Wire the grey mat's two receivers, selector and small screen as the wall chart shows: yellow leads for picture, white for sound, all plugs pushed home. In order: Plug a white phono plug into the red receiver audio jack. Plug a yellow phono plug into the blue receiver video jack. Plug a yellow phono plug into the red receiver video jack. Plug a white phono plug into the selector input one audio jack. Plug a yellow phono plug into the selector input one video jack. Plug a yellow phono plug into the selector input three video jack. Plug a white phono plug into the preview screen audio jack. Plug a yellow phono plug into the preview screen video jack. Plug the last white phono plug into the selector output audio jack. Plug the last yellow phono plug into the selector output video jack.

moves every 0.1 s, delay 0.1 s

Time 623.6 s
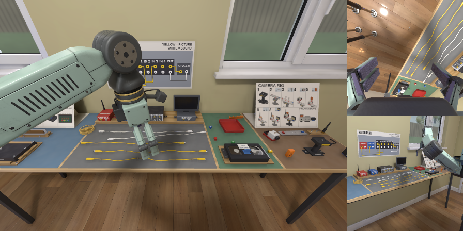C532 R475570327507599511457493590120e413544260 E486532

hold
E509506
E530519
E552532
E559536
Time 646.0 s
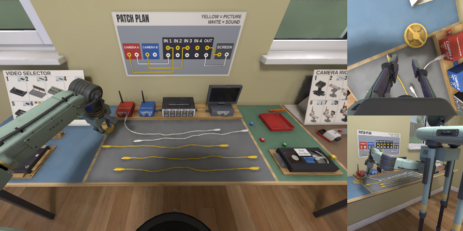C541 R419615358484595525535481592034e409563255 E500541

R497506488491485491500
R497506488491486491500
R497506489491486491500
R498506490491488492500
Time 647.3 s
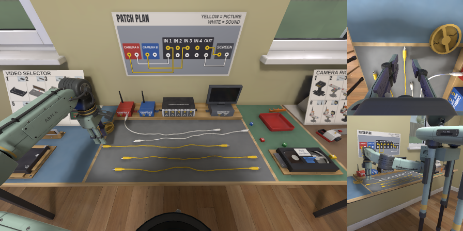C541 R417619351500600500500500600034e409563260 E500541

R501528499e498510498
R501533499500500501500
R501528499
R500520500
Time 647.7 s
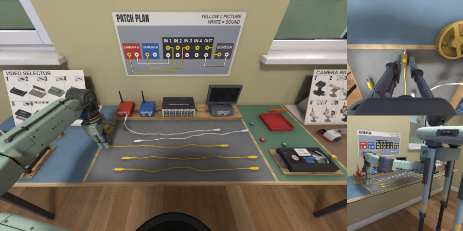C541 R417631350500600500500500600020e409567260 E500541

R499509500
R500503500
hold
R500500500500500500480
hold
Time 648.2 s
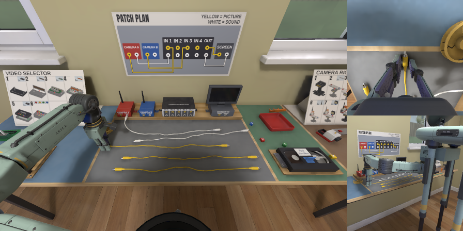C541 R417634350500600500500500600020e408570260 E500541

hold
hold
hold
hold
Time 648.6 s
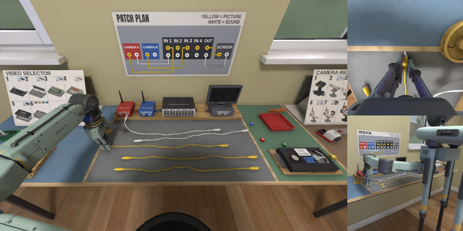C541 R417634350500600500500500600011e408570260 E500541

hold
hold
hold
hold
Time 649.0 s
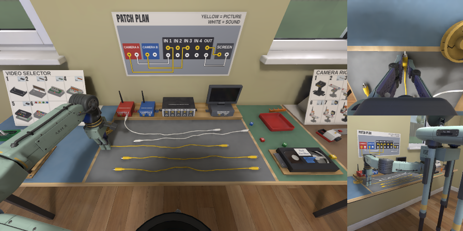C541 R417634350500600500500500600010e408570260 E500541

R500493500
R501485501501501501500
R503478503505505503500
R506477506508510506500e501486491
R508479509510513508500
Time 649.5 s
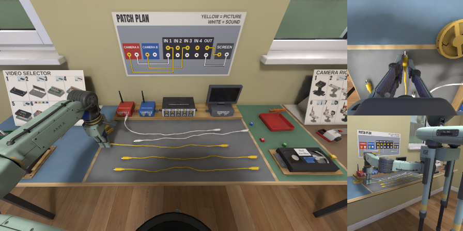C541 R418629351498600503502497600010e408568259 E500541

R510483510510514508500
R511486511510514508500
R510487511509514509500
R512487513508516510500
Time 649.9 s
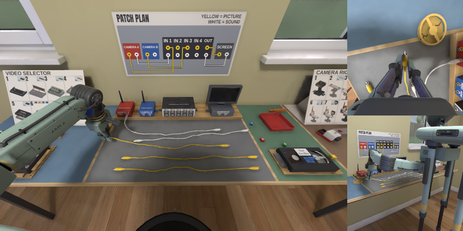C541 R421622354490598516520486597010e409564255 E500541

R513489513507516509500
R515491514506516509500e502493504
R516492515504517509500
R517493516502518508500
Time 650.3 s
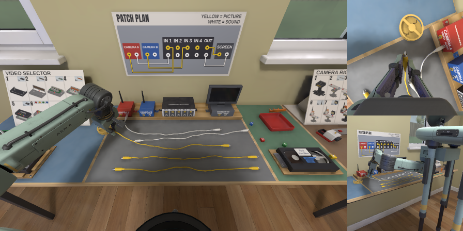C541 R427617360481593532546480587010e409562255 E500541

R517495517501518507500
R519496518500518507500
R520498518499518506500e504495518
R520500518497518505500
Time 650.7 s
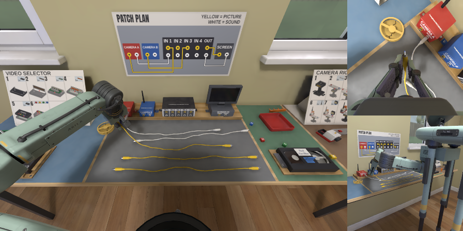C541 R433615366480590538566484573010e410561261 E500541

R519502518495518505500
R518504516494518504500
R517505515492518503500
R516506514491517502500
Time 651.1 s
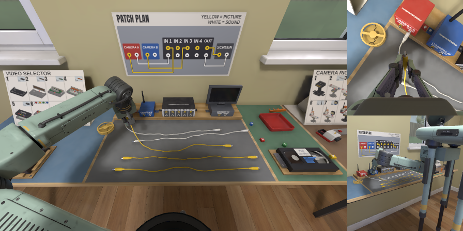C541 R442615374484591537586494551010e412560270 E500541

R516506513490517501500
R514507511489516500500e511499527
R512508510488515499500
R511508509488515499500
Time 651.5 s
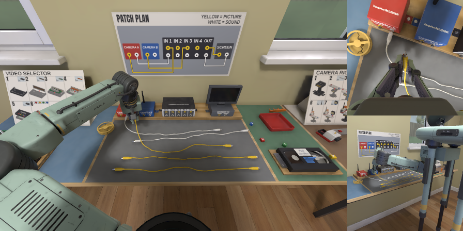C541 R449618380490596527596501529010e416561281 E500541

R510509508488514498500
R509511508487513497500
R508513509488512497500
R505514509492508498500
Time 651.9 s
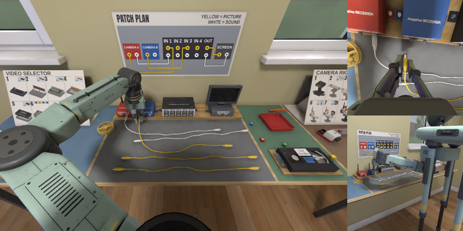C541 R452621383496599513599502511010e421563293 E500541

R503513509496504499500
R501508506
R500503502500501500500
hold
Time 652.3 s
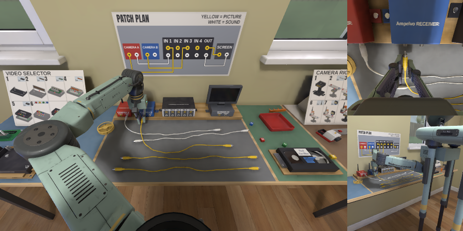C541 R454627387500600502600500501010e425567300 E500541

R500500500
hold
hold
hold
R500499504499500500500
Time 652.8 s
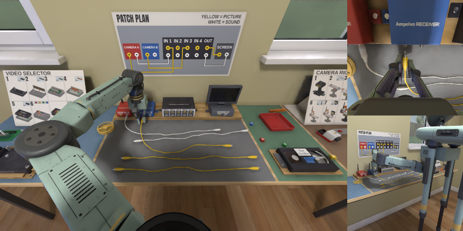C541 R454627387500600502600500500010e425567300 E500541

R500499508
R501500510499500500500
R500501509
R500500505
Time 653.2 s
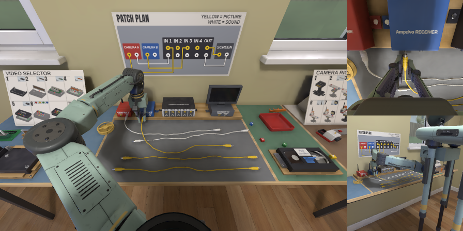C541 R454627389500600501600500500010e427567302 E500541

hold
hold
R500500505e502497501
R500500508
R500500510
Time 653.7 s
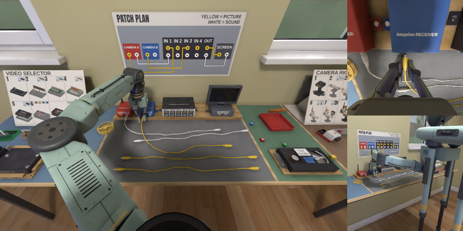C541 R454627391500600501600500500010e428567304 E500541

R500500510
R500500509
hold
hold
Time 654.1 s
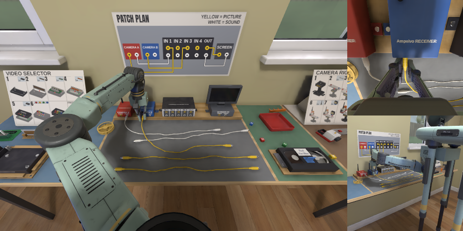C541 R454627393500600500600500500010e430567306 E500541

R500500501
R500500498
hold
hold
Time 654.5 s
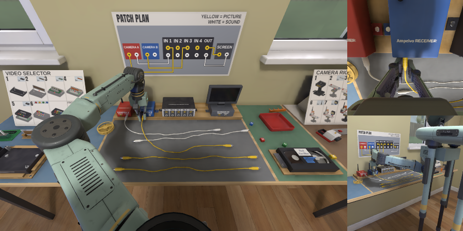C541 R454627392500600501600500500010e429567305 E500541

R500499498500500500511
hold
hold
R500500500
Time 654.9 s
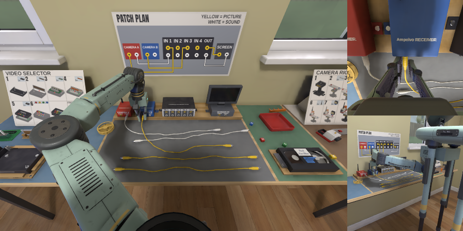C541 R454627392500600502600500500015e429567304 E500541

R500499500
R500493499
R500486497501499500500
R499482493505495501500
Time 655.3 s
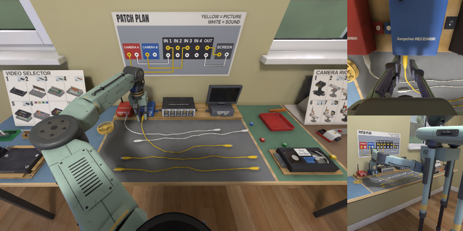C541 R454626392500600501600500500022e429567304 E500541

R498482489509490502505e485484475
R497485487512487503500
R497489485513486503507
R497493484512486502500
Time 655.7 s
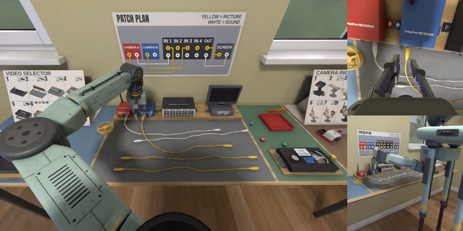C541 R454619388496599513599502512026e424561296 E500541

R497494483512486500500
R497494482511485499500
R497494480511484499504
R497494478510484498500e490493470
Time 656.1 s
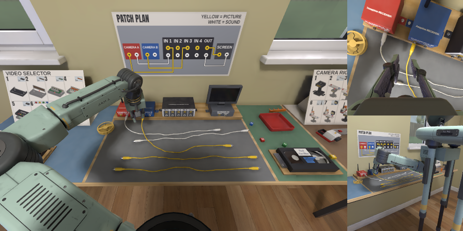C541 R452615380490595530593499536030e417559283 E500541

R496495477509484497500e491493469
R495497475507483496500e492496471
R496498473505483495500e493498472
R495499471504482494500e494499472
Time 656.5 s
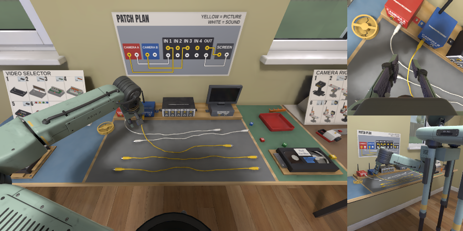C541 R451614371486591538584491554033e413556270 E500541

R495499471502482493500e495499473
R495501471500482493500
R496502471499483493500
R497503473498483492500
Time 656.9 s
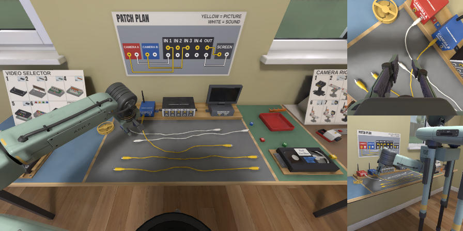C541 R449613358484591538563480575033e411556259 E500541

R496503475496483491500
R496504477494484491500e500498489
R497505478493484491500
R498505480492484492500
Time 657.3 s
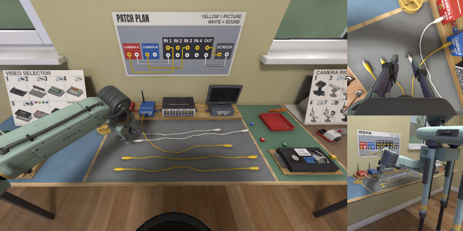C541 R447615347487595529541479589033e410557252 E500541

R497506481492484492500
R497506482491485492500
R498506483490486492500
R499506485490487493500
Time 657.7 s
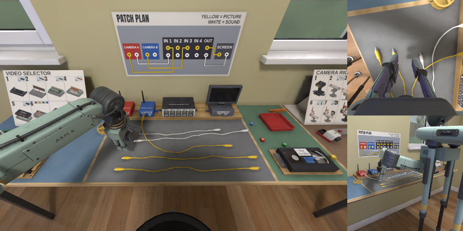C541 R446617339494599515517486598033e410557249 E500541

R499506487490487494500
R499504490492490496500e501496503
R499503494494494497500
R499501497
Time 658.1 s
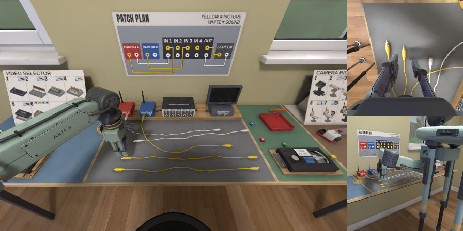C541 R446619334500600502501498600033e410557250 E500541

R500501499
hold
hold
hold
R499507500500499500496
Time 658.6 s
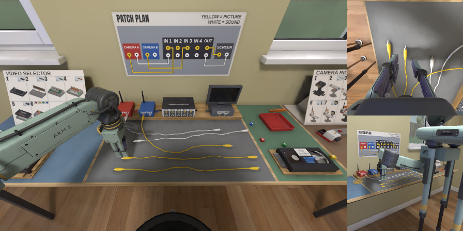C541 R446619334501600501500499600033e410557250 E500541

R499516500500499500487
R500527500499500501500
R500532500
R500529500e498511504
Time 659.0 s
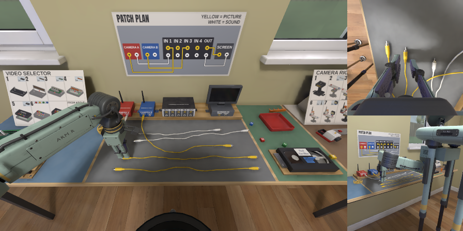C541 R445625334500600500499500600020e409560251 E500541

R500520500e499507502
R500509500e500501501
Re500500500
R500501500500500500490
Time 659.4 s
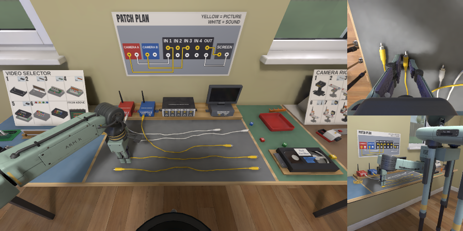C541 R445634334500600499500501600020e409563252 E500541

R500501500500500500490
R500501500500500500490
R500500500500500500493
R500500500500500500494
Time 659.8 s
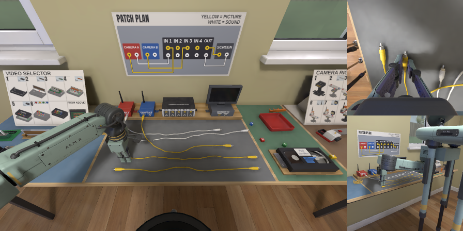C541 R445634334500600500500500600011e409563252 E500541

R500500500500500500494
R500500500500500500494
hold
hold
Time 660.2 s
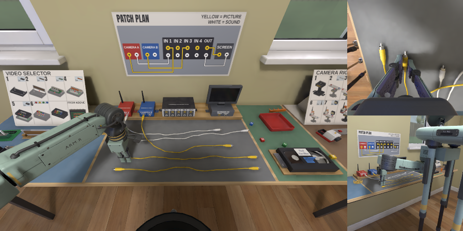C541 R445634334500600500500500600010e409563252 E500541

hold
R500492501
R499484501501501501500
R497478505505505503500
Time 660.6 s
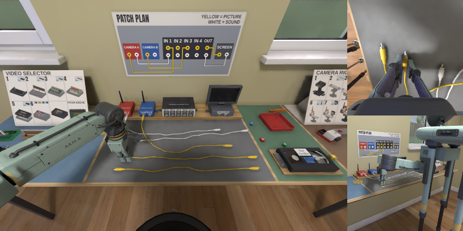C541 R445633334500600500500500600010e409563252 E500541

R496477509508510505500
R494479513510513507500
R492483515510514508500
R492486516510515509500
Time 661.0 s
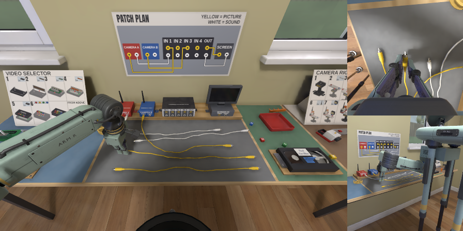C541 R444624337494599510512491599010e409559249 E500541

R492487517509515509500e501494495
R492488518508515509500
R491489519507516509500
R490491520505516510500
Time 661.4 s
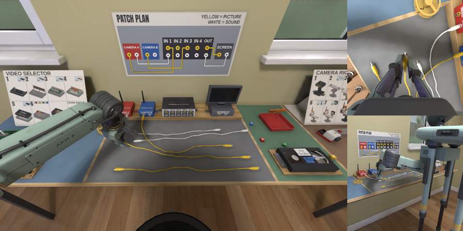C541 R440619344485596525534482592010e410557248 E500541

R489492521504516510500
R489493523503517509500
R488495525501518509500e501498511
R487497526499517509500e502497516
